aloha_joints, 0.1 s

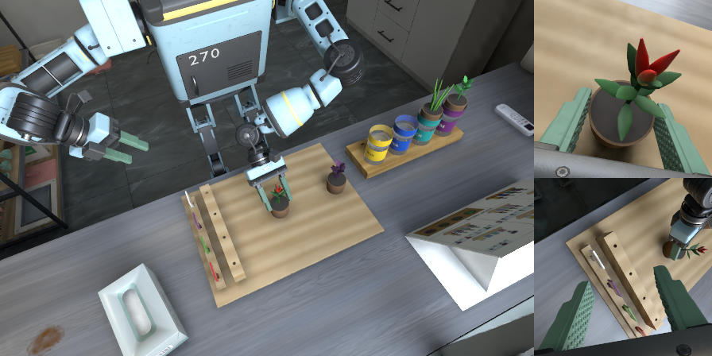R joints 47 75 -10 121 115 -89 55, 367 -313 284, 0 58 -81, 25 79 56, 56. L joints 99 5 -115 97 27 -82 -64, 516 -12 57, 74 5 -67, 8 -100 1, 57. Torso joints 453. Base. Camera 960 -186 841, -56 18 -81, 40 91 -7
[1.729, 0.091, -2.014, 1.695, 0.464, -1.439, -1.110, 0.52, 0.817, 1.312, -0.166, 2.108, 2.012, -1.557, 0.952, 0.51, 0.453, 0.000, 0.000, 0.000]

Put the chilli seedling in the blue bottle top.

[1.748, 0.098, -2.000, 1.718, 0.480, -1.453, -1.118, 0.49, 0.816, 1.313, -0.165, 2.109, 2.012, -1.556, 0.952, 0.51, 0.453, 0.000, 0.000, 0.000]
